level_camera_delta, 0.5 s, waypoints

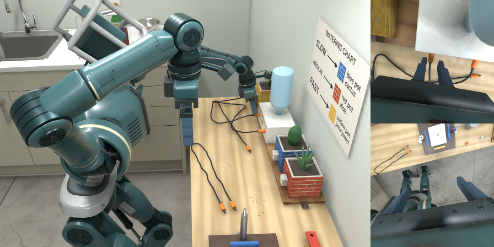R -14 443 657, 0 100 0, 0 0 -100, 110. L 255 808 1290, 25 97 -1, -7 0 -100, 25. Base. Camera 1744, -2 56 83, 100 4 0

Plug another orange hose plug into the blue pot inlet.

R500500500 L475482449501559501500 B500500500
